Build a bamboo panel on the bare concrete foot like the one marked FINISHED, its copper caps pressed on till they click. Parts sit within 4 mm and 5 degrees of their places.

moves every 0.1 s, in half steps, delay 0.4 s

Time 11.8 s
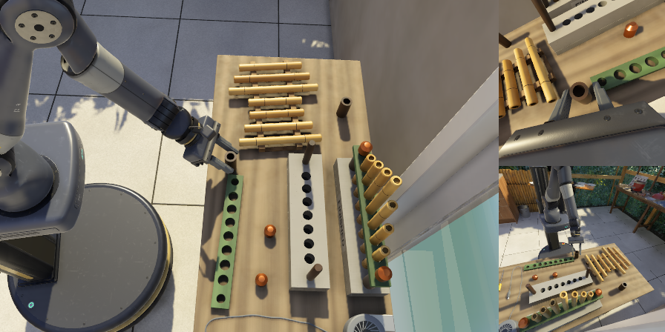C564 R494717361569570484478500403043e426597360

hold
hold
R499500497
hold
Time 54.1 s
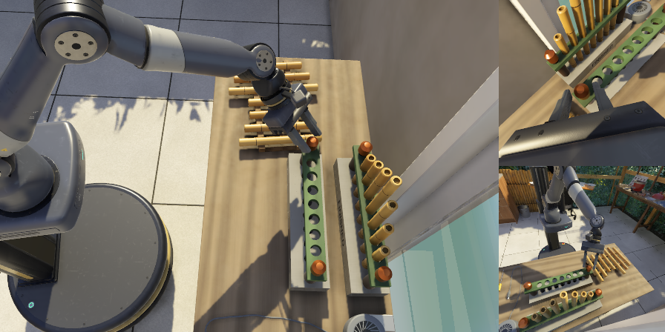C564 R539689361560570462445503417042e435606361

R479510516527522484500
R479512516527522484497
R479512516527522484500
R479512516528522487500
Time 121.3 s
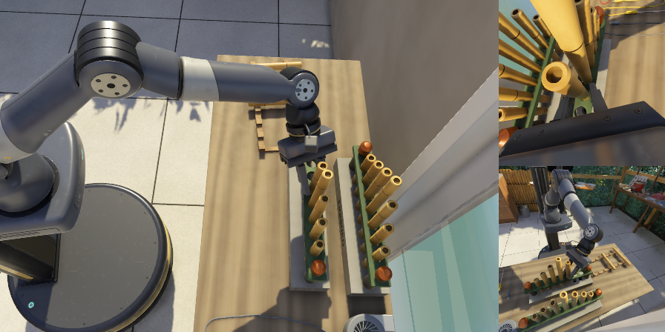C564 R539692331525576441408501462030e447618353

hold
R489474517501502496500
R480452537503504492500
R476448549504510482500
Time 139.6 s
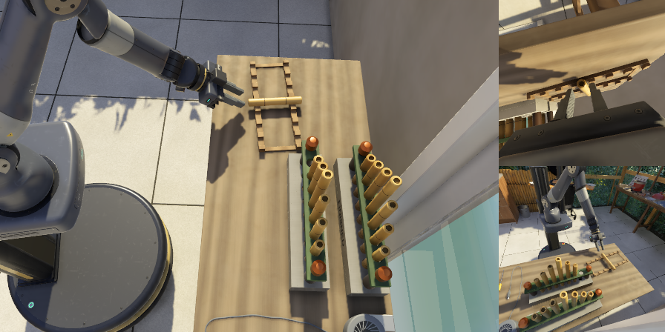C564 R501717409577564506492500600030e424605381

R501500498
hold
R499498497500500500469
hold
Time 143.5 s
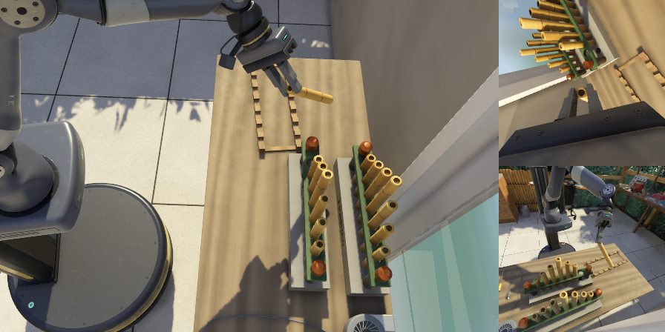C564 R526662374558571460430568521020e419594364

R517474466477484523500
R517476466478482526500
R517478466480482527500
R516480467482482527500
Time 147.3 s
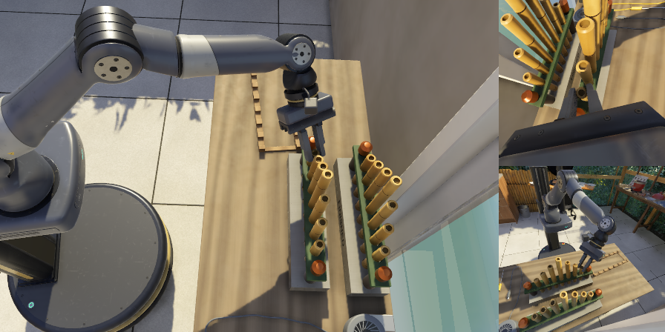C564 R540687348529576442410500456020e445618361

hold
hold
hold
R499498497
hold
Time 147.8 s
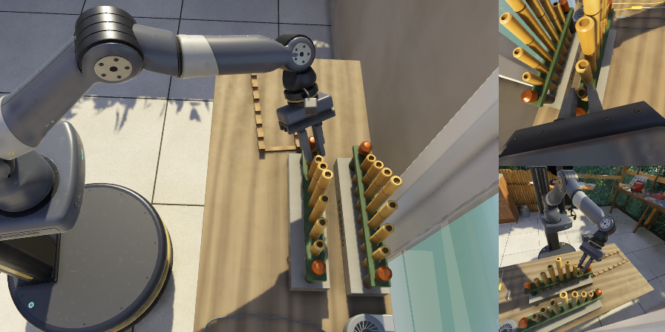C564 R540687348529576442410500456025e445618361

hold
hold
R498498499
hold
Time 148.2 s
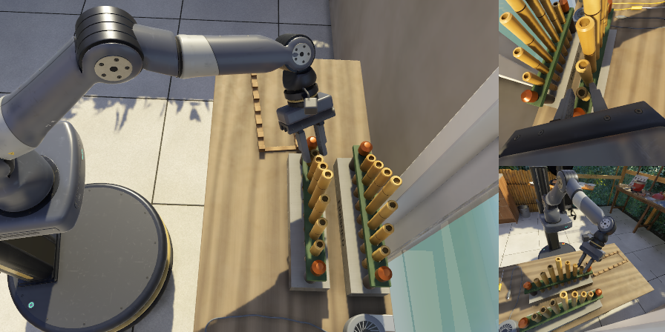C564 R540687348529576442410500456030e445618361

R493486508
R485462524
R478436539
R476418544
R476416542500500500539
R481420536
R484436526500500500540
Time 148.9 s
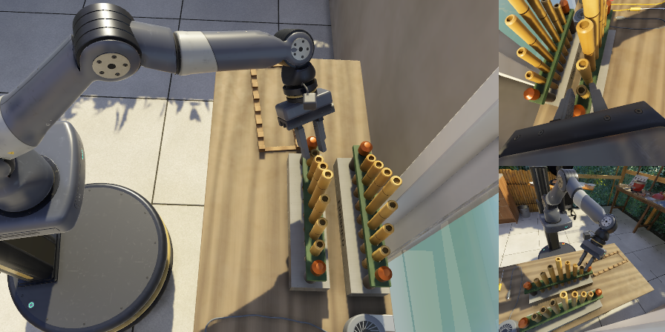C564 R539683351529576442410500456030e444617362

R489456517500500500540
R493474508500500500540
R495488502500500500540
R498496499500500500540
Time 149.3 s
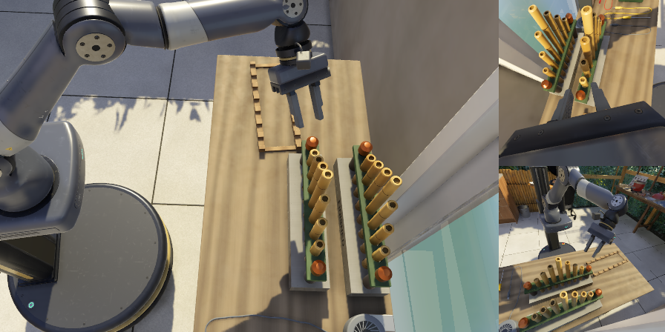C564 R534666360529576442410501456041e438611366

R499498497500500500533
hold
hold
hold
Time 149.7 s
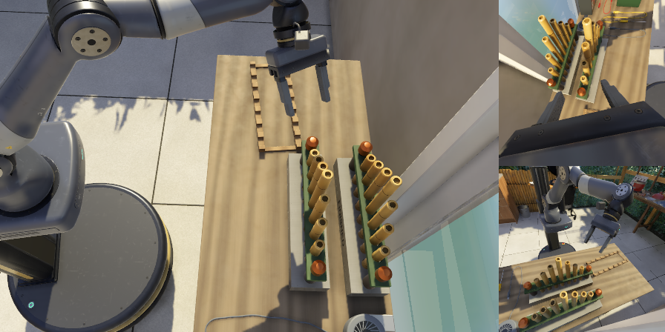C564 R533660363529576442410500456077e437610367

hold
hold
hold
hold
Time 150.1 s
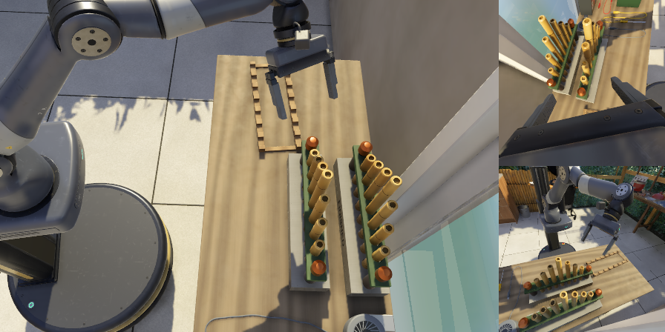C564 R533660363529576442410500456110e437610367

hold
hold
hold
hold
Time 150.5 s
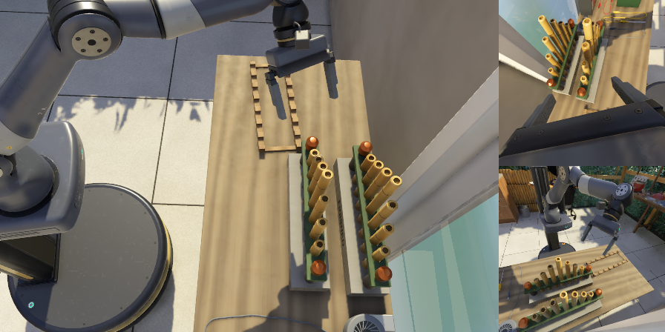C564 R533660363529576442410500456110e437610367

hold
hold
hold
hold
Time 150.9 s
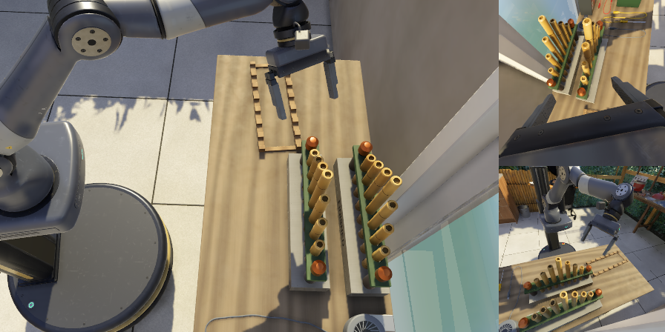C564 R533660363529576442410500456110e437610367

done
